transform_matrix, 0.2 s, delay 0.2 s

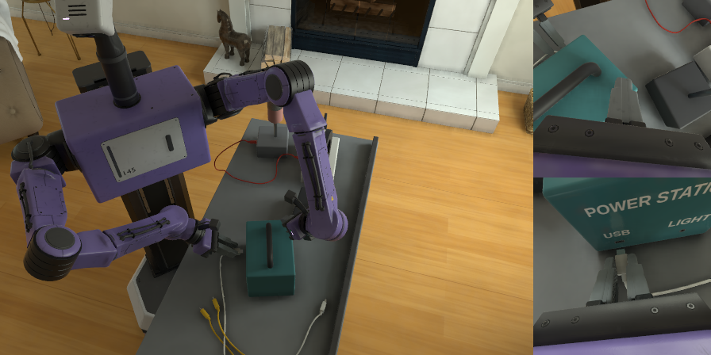R 321 127 40, 30 64 -71, 90 -43 0, 17. L 377 279 148, -68 -14 -72, -20 98 0, 0. Base. Camera 984 -70 1140, -59 29 -75, 46 89 -2
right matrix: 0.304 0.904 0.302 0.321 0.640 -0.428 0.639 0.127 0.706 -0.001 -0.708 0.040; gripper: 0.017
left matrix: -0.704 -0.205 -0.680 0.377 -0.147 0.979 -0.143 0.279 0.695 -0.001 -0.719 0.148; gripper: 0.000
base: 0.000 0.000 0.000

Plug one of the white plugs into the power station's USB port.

right matrix: 0.305 0.904 0.299 0.322 0.640 -0.427 0.639 0.127 0.706 -0.003 -0.709 0.040; gripper: 0.000
left matrix: -0.697 -0.193 -0.690 0.374 -0.140 0.981 -0.133 0.279 0.703 0.004 -0.711 0.131
